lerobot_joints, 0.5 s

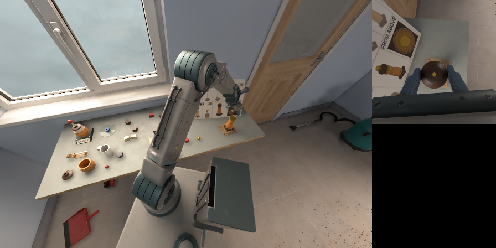R joints 107 38 -13 97 -13 20 -142, -266 -553 207, -39 -31 -87, -62 79 -1, 51. Torso joints 586. Base. Head -78 52. Camera -62 76 791, 12 -61 -78, -98 -20 0
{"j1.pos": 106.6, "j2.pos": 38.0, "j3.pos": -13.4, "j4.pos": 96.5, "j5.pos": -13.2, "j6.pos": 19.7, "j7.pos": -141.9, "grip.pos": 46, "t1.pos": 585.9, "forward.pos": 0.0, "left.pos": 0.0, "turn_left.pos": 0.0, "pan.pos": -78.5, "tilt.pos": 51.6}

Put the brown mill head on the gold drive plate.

{"j1.pos": 107.1, "j2.pos": 39.9, "j3.pos": -13.5, "j4.pos": 95.8, "j5.pos": -13.2, "j6.pos": 18.3, "j7.pos": -141.5, "grip.pos": 37, "t1.pos": 586.0, "forward.pos": 0.0, "left.pos": 0.0, "turn_left.pos": 0.0, "pan.pos": -78.5, "tilt.pos": 51.6}
